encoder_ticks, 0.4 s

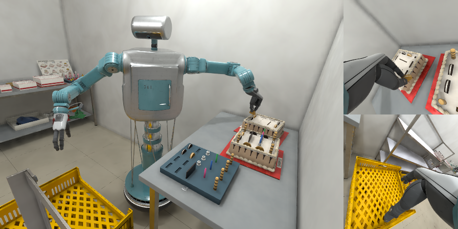R joints -36 45 36 123 54 -57 2, 325 -465 34, 0 0 -100, 100 0 0, 96, tips 15 -12 123, 21 106 124, 4 106 125. L joints 113 100 -109 120 54 -108 118, 303 575 169, 0 -1 -100, 21 -98 1, 0, tips 15 -38 124, 16 -57 125, 7 -44 64. Torso joints 316. Base. Camera 1135 -107 506, -90 20 -38, 19 98 5
1633,2558,2460,3445,2662,1399,2071,96,15,-12,123,21,106,124,4,106,125,3337,3187,805,3415,2665,820,3388,0,15,-38,124,16,-57,125,7,-44,64,316,0,0,2048

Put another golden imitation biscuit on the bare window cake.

1634,2558,2459,3445,2661,1399,2072,96,15,-12,123,21,106,124,4,106,125,3350,3230,790,3214,2631,881,3320,0,17,-48,120,18,-47,121,6,-44,64,316,0,0,2048
